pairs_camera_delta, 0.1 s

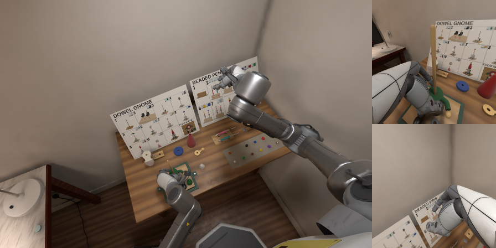R 128 -164 732, -51 14 85, 51 -75 43, 17, tips 15 27 134, 16 74 135, 7 47 80, -11 44 72. L -63 235 895, 27 3 96, 93 25 -27, 26, tips 14 -21 134, 16 -77 135, 7 -49 67, -11 -46 60. Camera 983, -9 -53 -84

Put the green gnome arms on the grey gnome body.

R: position x=+0 y=+0 z=+0 grip=+1 thumb thumb_x=+0 thumb_y=+0 thumb_z=+0 index index_x=-1 index_y=+0 index_z=+0 middle middle_x=+0 middle_y=+0 middle_z=+0 ring ring_x=+0 ring_y=+0 ring_z=+0 | L: position x=+0 y=+0 z=+0 rotation rx=+0.1 ry=+0.0 rz=+0.0 grip=+3 thumb thumb_x=-1 thumb_y=+4 thumb_z=+0 index index_x=+0 index_y=-3 index_z=+0 middle middle_x=+0 middle_y=+0 middle_z=+0 ring ring_x=+0 ring_y=+1 ring_z=+1
